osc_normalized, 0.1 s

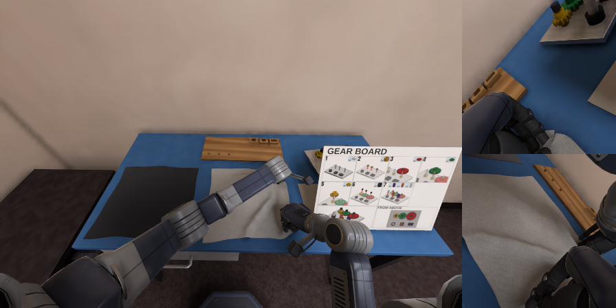R 347 -184 885, 0 0 -100, 92 40 0, 0, tips 10 57 117, 20 40 121, 3 64 125, -12 50 121, -28 53 109. L 561 -203 853, 3 -2 -100, -92 39 -4, 2, tips 16 -39 122, 21 -55 124, 4 -55 124, -13 -54 122, -28 -56 109. Base. Head 0 46. Camera 112 -1 1478, 70 0 -72, 0 -100 0

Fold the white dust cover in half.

[0.000, 0.000, 0.000, 0.000, 0.000, 0.000, 1.00, 0.000, 0.000, 0.000, 0.000, 0.000, 0.000, 0.000, 0.000, 0.000, 0.000, 0.000, 0.000, 0.000, 0.000, 0.000, -0.001, -0.001, 0.003, 0.000, 0.000, 0.000, 0.99, 0.006, -0.037, -0.024, 0.001, 0.026, -0.012, 0.006, 0.017, -0.006, 0.000, 0.006, 0.000, -0.001, 0.006, 0.000, 0.000, 0.000, 0.000, 0.000, 0.000]
